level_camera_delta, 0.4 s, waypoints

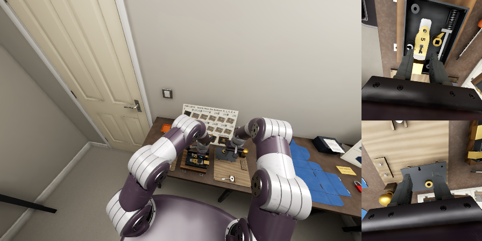R 327 728 411, 0 100 1, -98 0 20, 42. L 128 760 400, 0 100 0, 21 0 98, 34. Base. Camera 1749, 0 70 71, 100 0 0

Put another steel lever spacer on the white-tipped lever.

R499500501500500500500 L404494544498499497500 B500500500
